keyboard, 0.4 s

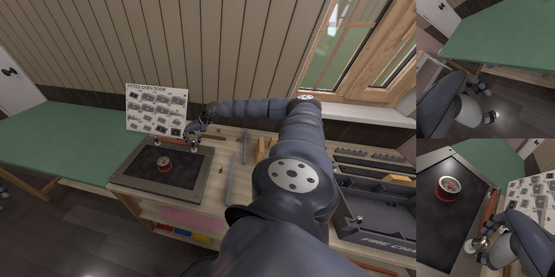R -77 498 527, 1 100 0, -96 1 27, 34, tips 15 22 124, 24 71 125, 6 71 125, -10 40 66, -21 40 59. L -664 442 192, 0 100 0, 61 0 -79, 29, tips 15 -24 125, 24 -69 125, 6 -69 126, -10 -40 66, -21 -39 60. Base. Head -51 42. Camera 596, 0 67 74, 100 0 0

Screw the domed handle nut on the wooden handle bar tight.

R> a1 w1 q34
